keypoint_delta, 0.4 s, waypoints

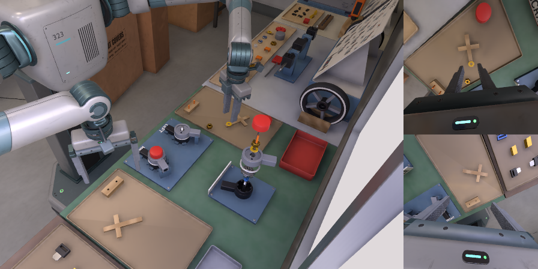R -221 694 484, 0 100 0, -94 0 -33, 128. L 139 778 815, -1 100 0, 49 1 -87, 42. Base. Camera 1642, 3 74 67, 100 -4 0

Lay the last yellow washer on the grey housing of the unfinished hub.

R500500500 L501518500501501501501501500 B500500500
